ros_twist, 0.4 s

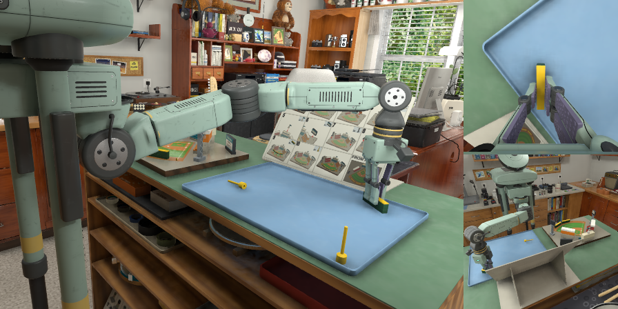R 757 -372 35, 0 0 -100, -86 51 0, 13. Base. Camera -66 -699 349, 67 69 -27, 73 -68 5

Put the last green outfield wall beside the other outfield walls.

twist: {linear: {x: -0.003, y: 0.007, z: 0.164}, angular: {x: 0.00, y: 0.00, z: 0.00}}
gripper: {position: 0.007}
cmd_vel: {linear: {x: 0.000, y: 0.000}, angular: {z: 0.000}}
